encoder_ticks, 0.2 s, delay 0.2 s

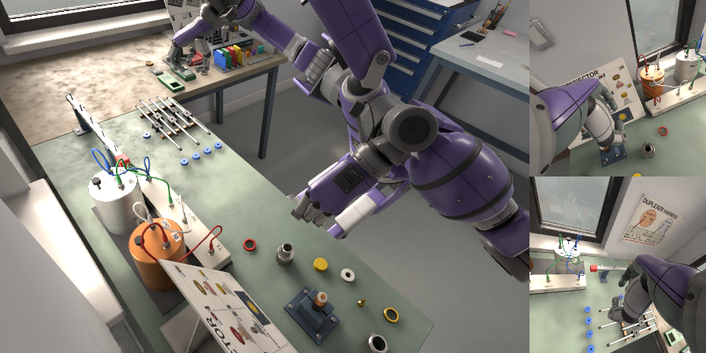R joints 155 60 -82 114 -97 96 -107, 511 -231 308, 5 13 -99, 95 -32 0, 13, tips 17 27 106, 17 67 108, 7 44 74, -10 40 66. L joints 149 78 -74 129 88 -92 71, 443 260 277, 6 -23 -97, -96 -28 0, 13, tips 17 -28 106, 18 -66 108, 7 -44 74, -10 -40 66. Torso joints 274. Base. Camera 713 503 720, -38 -57 -73, -88 45 11
3806,2735,1115,3342,945,3141,827,13,17,27,106,17,67,108,7,44,74,-10,40,66,3743,2939,1206,3517,3054,1005,2861,13,17,-28,106,18,-66,108,7,-44,74,-10,-40,66,274,0,0,2048

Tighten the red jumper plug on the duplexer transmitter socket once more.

done
